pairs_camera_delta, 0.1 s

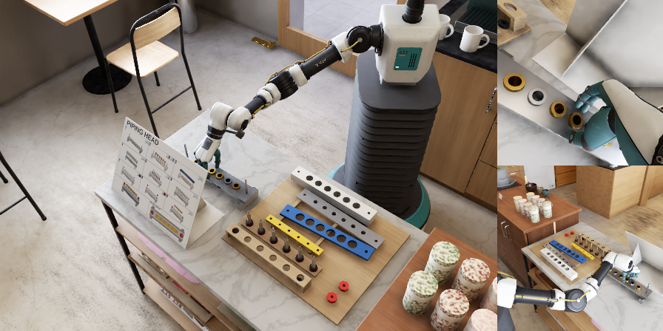R -138 17 1785, 7 67 74, -64 59 -48, 40, tips 15 18 125, 24 73 125, 7 72 125, -10 42 59, -22 41 54. Base. Camera 2160, -6 -69 -73

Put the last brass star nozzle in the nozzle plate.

position x=+4 y=-2 z=-5 rotation rx=+0.2 ry=+0.1 rz=-0.1 grip=+12 thumb thumb_x=+0 thumb_y=-5 thumb_z=+0 index index_x=-1 index_y=+15 index_z=+0 middle middle_x=+0 middle_y=+10 middle_z=+1 ring ring_x=+0 ring_y=+0 ring_z=+4 little little_x=+1 little_y=-1 little_z=+4 | base forward=+0 left=+0 turn_left=+0.0
